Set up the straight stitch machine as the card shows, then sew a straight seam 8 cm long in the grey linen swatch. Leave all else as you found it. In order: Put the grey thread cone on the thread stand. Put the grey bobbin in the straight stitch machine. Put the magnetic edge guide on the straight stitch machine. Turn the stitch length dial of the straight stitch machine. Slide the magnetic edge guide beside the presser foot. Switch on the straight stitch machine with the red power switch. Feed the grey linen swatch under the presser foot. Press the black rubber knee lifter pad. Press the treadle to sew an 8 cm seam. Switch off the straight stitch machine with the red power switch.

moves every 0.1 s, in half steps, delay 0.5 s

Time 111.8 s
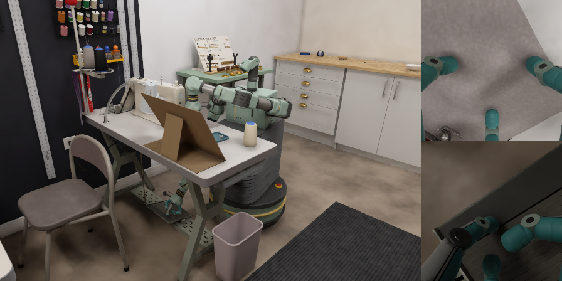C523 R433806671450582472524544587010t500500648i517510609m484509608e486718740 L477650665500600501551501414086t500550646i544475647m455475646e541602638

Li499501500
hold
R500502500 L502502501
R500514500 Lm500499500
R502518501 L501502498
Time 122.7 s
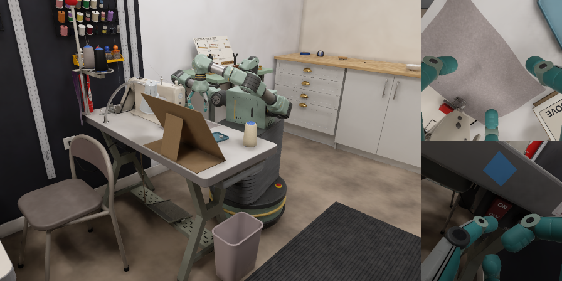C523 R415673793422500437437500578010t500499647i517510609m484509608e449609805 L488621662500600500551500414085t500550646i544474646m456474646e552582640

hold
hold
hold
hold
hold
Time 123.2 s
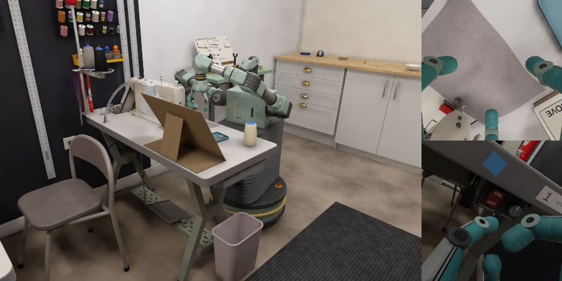C523 R419673798422500437437500578010t500500647i517510609m484509608e451609808 L488621662500600500551500414085t500550646i544474646m456474646e552582640

hold
hold
hold
hold
hold
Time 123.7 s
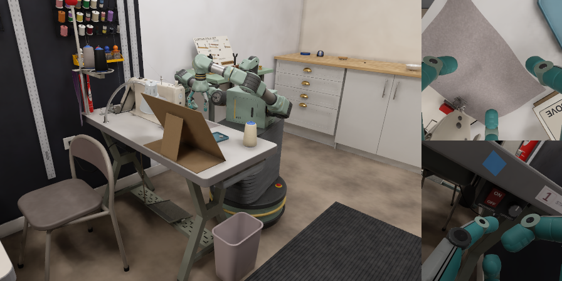C523 R419673798422500437437500578010t500500647i517510609m484509608e451609808 L488621662500600500551500414085t500550646i544474646m456474646e552582640

hold
hold
hold
hold
hold
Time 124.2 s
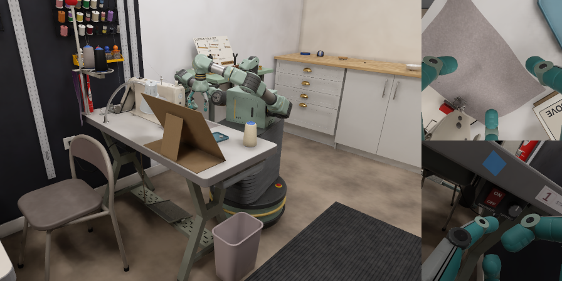C523 R419673798422500437437500578010t500500647i517510609m484509608e451609808 L488621662500600500551500414085t500550646i544474646m456474646e552582640

done
